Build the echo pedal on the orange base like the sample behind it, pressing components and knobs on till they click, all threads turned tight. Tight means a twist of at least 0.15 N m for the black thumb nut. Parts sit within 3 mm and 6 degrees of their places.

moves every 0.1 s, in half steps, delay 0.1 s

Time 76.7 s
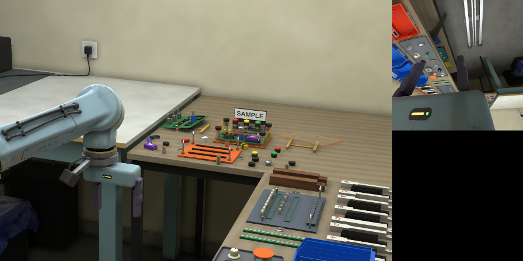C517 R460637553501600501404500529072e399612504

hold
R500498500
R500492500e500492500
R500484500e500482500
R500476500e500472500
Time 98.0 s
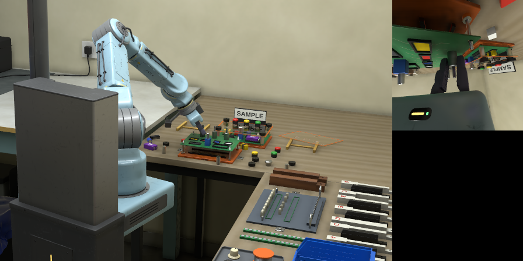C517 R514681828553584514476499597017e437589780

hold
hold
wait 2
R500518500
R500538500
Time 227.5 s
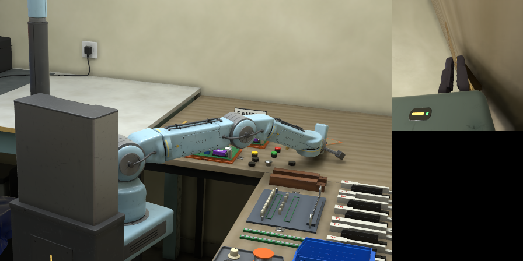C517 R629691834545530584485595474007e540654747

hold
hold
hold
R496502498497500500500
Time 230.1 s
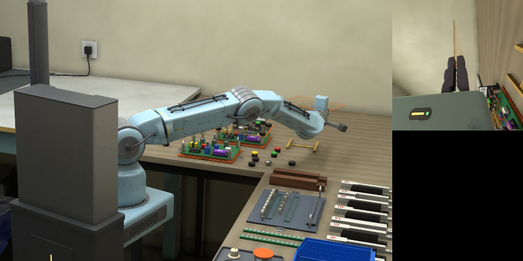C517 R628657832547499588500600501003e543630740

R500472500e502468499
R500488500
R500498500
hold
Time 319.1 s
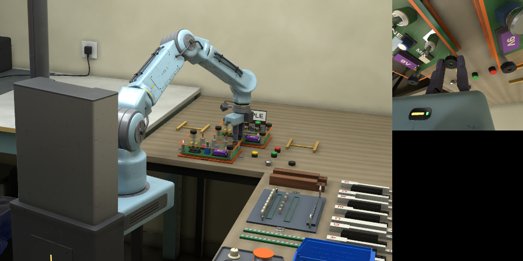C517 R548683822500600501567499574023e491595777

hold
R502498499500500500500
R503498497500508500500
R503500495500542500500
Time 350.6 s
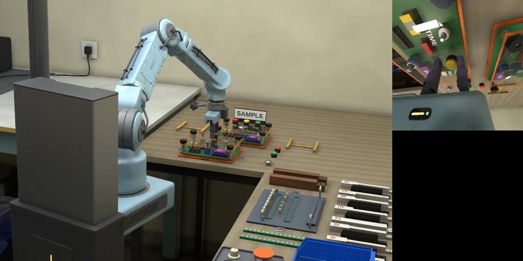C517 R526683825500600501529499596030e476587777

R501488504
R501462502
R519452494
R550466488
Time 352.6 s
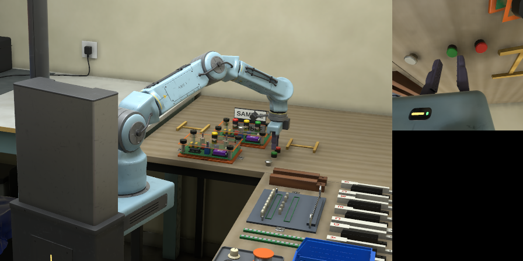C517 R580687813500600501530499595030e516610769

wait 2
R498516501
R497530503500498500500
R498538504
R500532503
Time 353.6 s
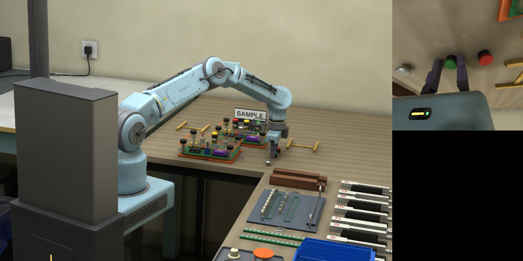C517 R580695813500600501529499596030e516614770

hold
R500500500500500500469
hold
hold
hold
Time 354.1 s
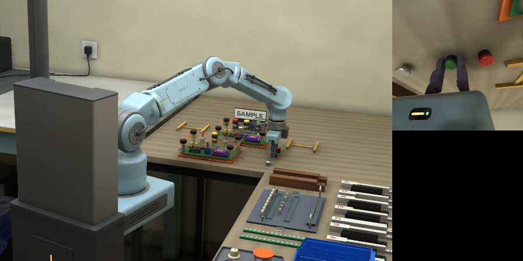C517 R580695813500600501529499596021e516614770

hold
hold
hold
hold
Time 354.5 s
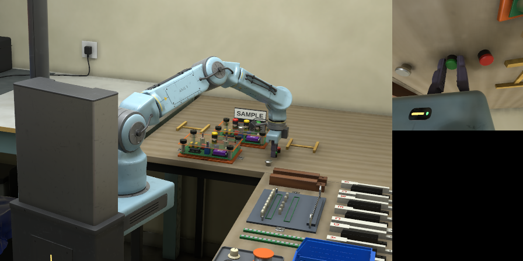C517 R580695813500600501529499596020e516614770

R500486500
R497458500
R477442504
R445444510
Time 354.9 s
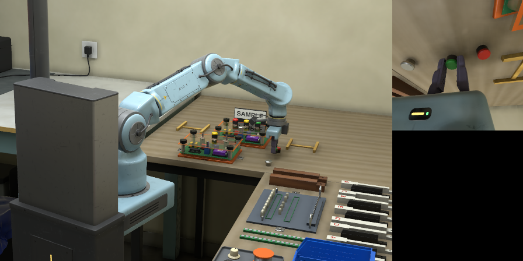C517 R579689813500600501529499596020e516612769

R418456515
R407462517
R404466517
R404468517
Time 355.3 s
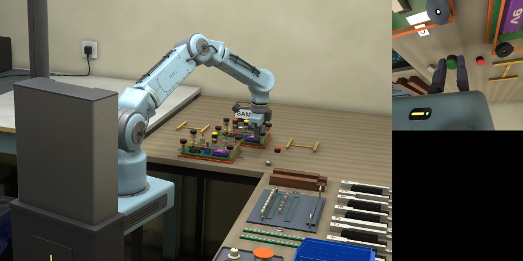C517 R561680817501600501529499596020e503597772

R405470519498502501500
R405472519
R424490516
R455520510
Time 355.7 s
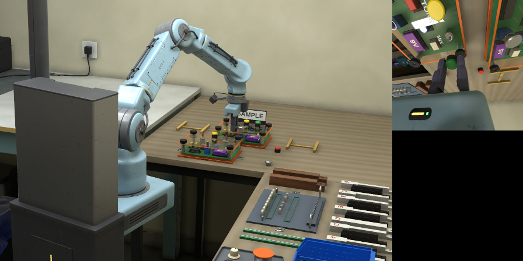C517 R540674821500600501530499595020e487586773

R484532503
R497520500500500500500
R500502500
hold
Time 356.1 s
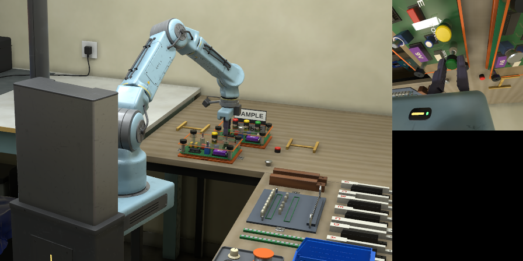C517 R537678822500600501530499595020e484586775

hold
R500500500
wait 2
R498504501500498500500
R498508501
R498508501
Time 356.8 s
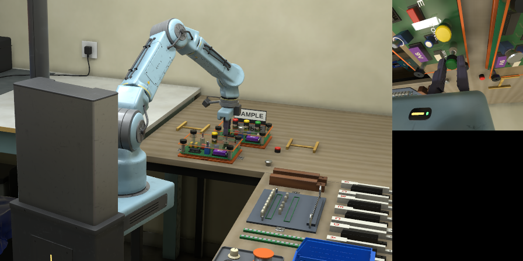C517 R537678822500600501529499596020e484586775

R500508500
R500508500e495508507
R500506500
hold
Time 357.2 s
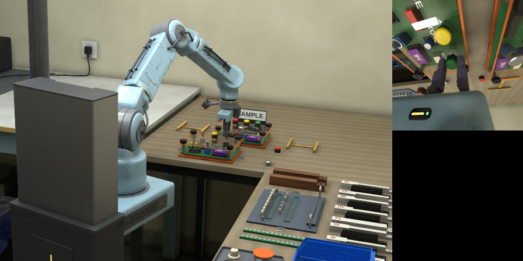C517 R537680822500600501529499596020e483587775

hold
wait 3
R500508500
R500518500
R500522500
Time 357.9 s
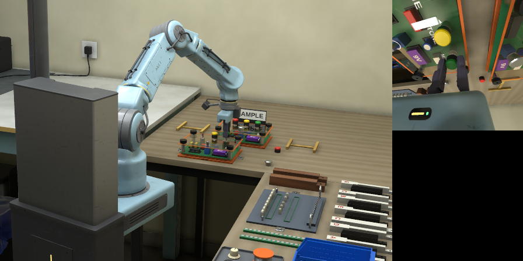C517 R536681822500600501529499596020e483588776

R500520500
R497526500
R497534500
hold
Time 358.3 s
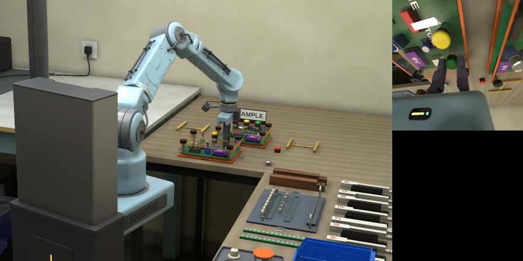C517 R537683822500600501529499596020e484589776

hold
R497520500
R497508500
R497506500
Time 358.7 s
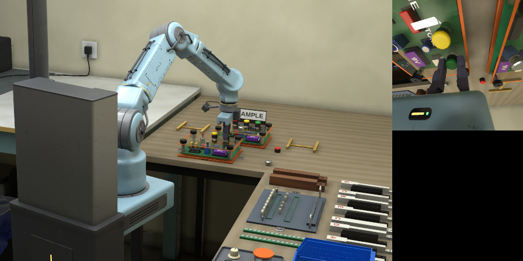C517 R537683822501600501529499596020e484589776

hold
hold
R499500498
R499498498
R499496498
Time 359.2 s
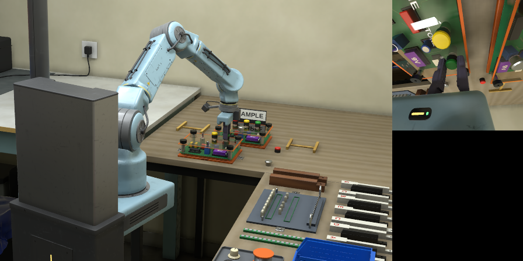C517 R537683822500600501529499596020e483588776

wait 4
R499496498500500500510
hold
hold
hold
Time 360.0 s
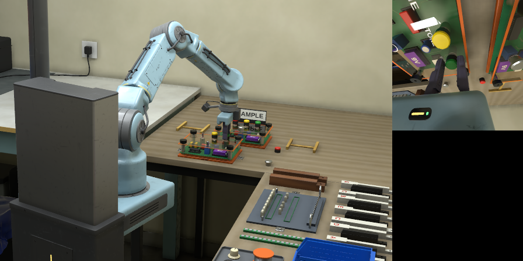C517 R537683822501600501529499596030e483588776

R500498500
R500500503
R501488504
R503464503
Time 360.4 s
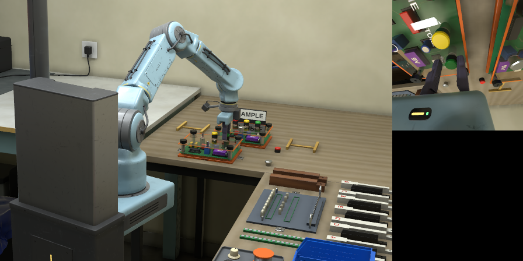C517 R536682822500600501529499596031e483588776

R525458502499492496500
R565480505496478490500
R596504510497470484500
R601512510498466483500
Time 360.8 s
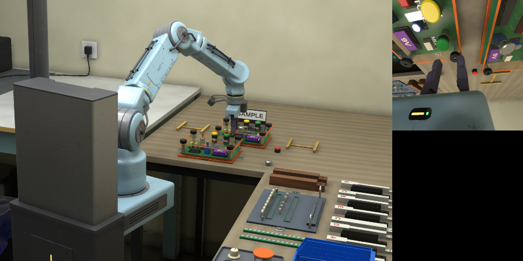C517 R546676823506600500519499598031e486588775

R599510510498466483500
R604512510501466483500
R603516512501466483500
R596518510503468482500
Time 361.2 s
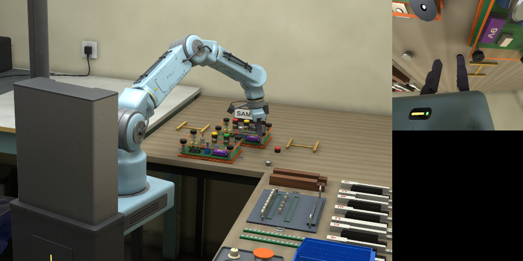C517 R568679825518598502493499600031e499598775

R574528510504476486500
R541538504502486493500
R513536502
R500518503
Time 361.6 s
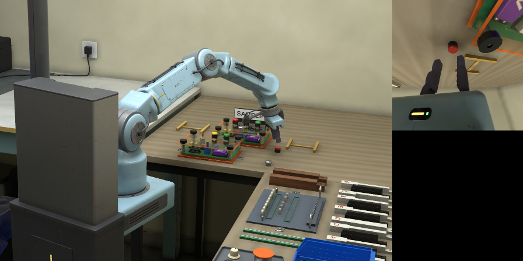C517 R581685826525597506478499598031e509609773

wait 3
R500500500
hold
hold
R503516503
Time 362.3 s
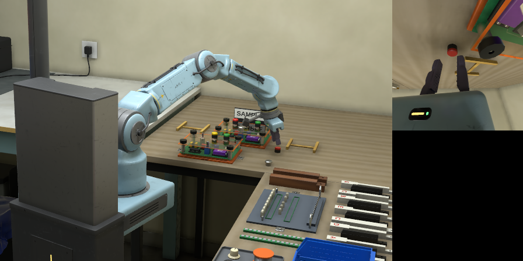C517 R581687826525597506478499598031e509610773

R504530505
R507536505500498500500
R508530503
R506520500
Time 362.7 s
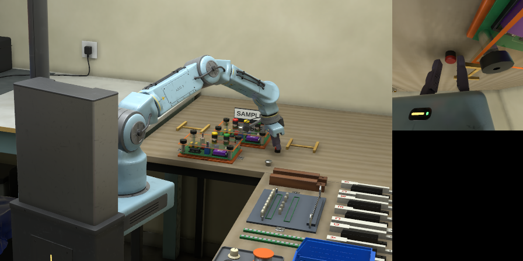C517 R582692827525597507477499597031e511614774

R503510497
hold
R502502499
hold
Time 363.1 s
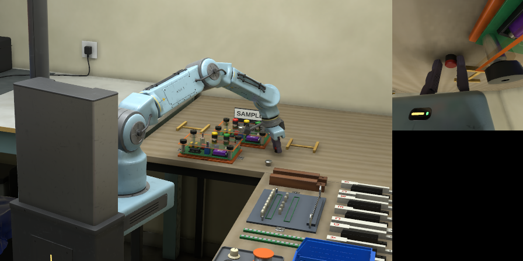C517 R583694827525596507477499597031e512616774

hold
R500500500500500500469
hold
hold
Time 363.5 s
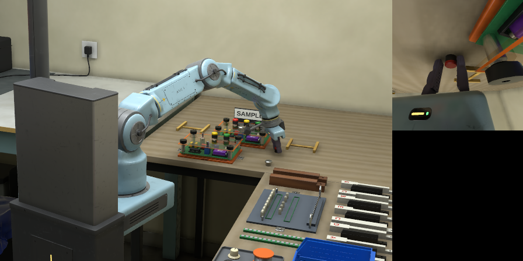C517 R583695827525596507477499597024e512617774

hold
hold
hold
R500496500
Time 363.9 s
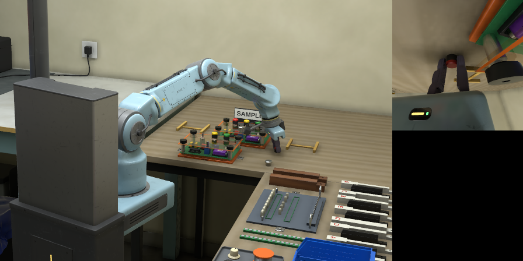C517 R583695827525596507477499597021e512617774

R500474500
R496448498
R483432499
R465432499
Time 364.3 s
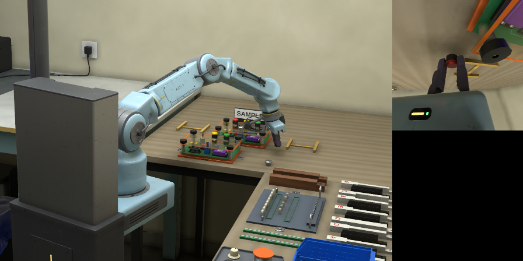C517 R582687827525596507477499597020e511613773

R439450500
R415472500
R403486502500502500500
R401488501
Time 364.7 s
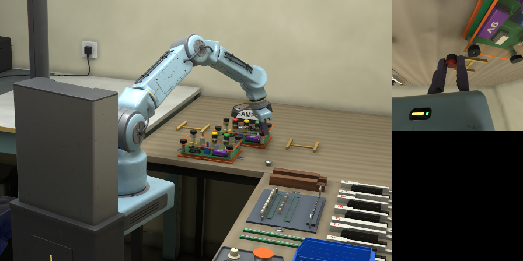C517 R567678827526596507477499597020e500598774

R402488500
R402488500
R403488502
R403488502e423468500
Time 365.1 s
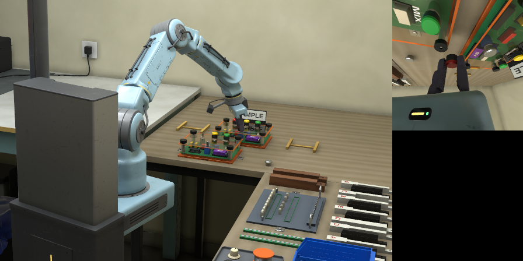C517 R546675827526596507478499598020e484586775

R401488501
R403490502
R408494501
R413502501
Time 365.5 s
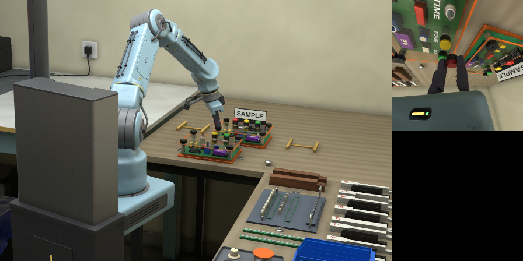C517 R525673828526596507478499598020e468579774

R443520502
R474534501
R496526501
hold
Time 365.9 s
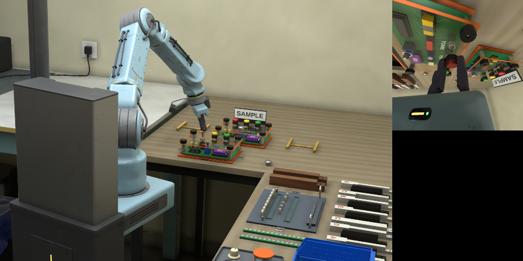C517 R514677828525596507478499598020e459579775

hold
hold
hold
R500506500
R497510500
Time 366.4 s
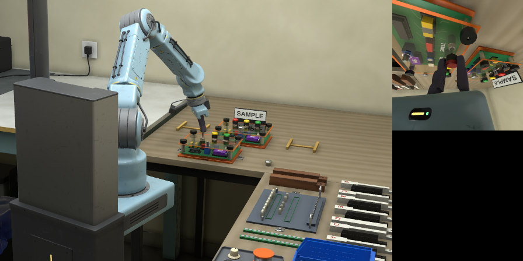C517 R514678828525596507478499598020e459579775

R497510500
R500508500500498500500
R500508500
R500506500
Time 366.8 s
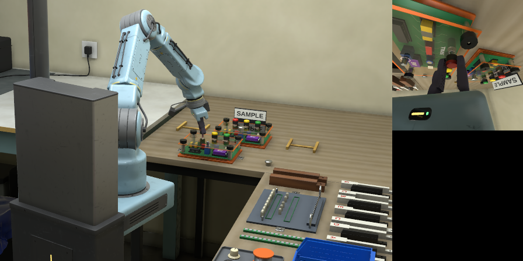C517 R514680828525597507477499597020e459580776

hold
hold
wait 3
R500508500
R500516500
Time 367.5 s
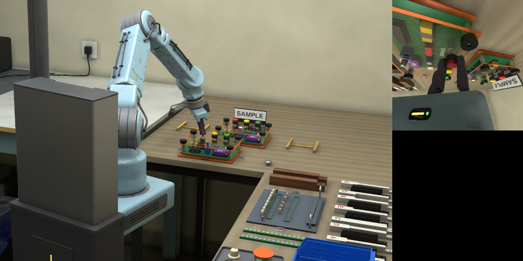C517 R514681828525597507477499597020e460580776

R500520500
R502520499
R503528500
R503534500
